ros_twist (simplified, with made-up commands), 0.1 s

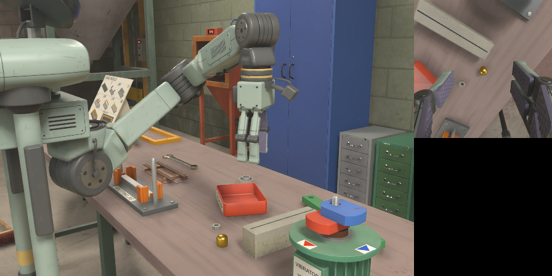R 516 -285 235, -1 0 -100, -87 -49 0, 72. Base. Camera -36 -959 469, 52 82 -23, 84 -54 -2

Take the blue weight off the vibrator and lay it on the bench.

twist: {linear: {x: 0.006, y: -0.237, z: -0.003}, angular: {x: -0.01, y: 0.00, z: -0.54}}
gripper: {position: 0.072}
cmd_vel: {linear: {x: 0.000, y: 0.000}, angular: {z: 0.00}}
